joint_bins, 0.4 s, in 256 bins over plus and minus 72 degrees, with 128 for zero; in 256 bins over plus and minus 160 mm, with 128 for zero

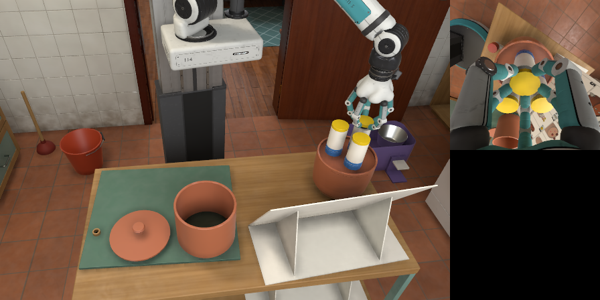R joints -40 42 81 1 56 72, 542 406 255, 0 1 -100, 85 -53 0, 44, tips 0 -31 145, 29 -10 145, 17 24 145, -17 24 145, -28 -9 145. Torso joints 855. Base. Camera 1265 -246 922, -71 21 -67, 28 96 1

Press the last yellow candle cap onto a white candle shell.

128 131 128 128 127 128 46 128 128 128 128 128 128 128 128 128 128 128 128 128 128 128 128 128 128 128
